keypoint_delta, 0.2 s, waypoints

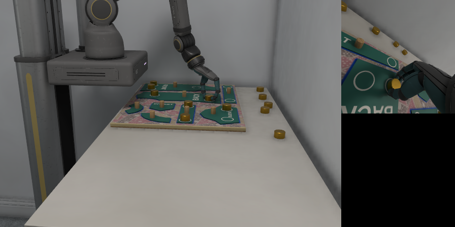R 141 334 1239, 0 100 -1, 80 0 -60, 24, tips 13 20 105, 18 56 106, 3 56 105. Base. Camera 365, 0 31 95, 100 0 0

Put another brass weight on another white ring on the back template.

R500500499489500510512500492t500493500i500509500m500508500 B500500500
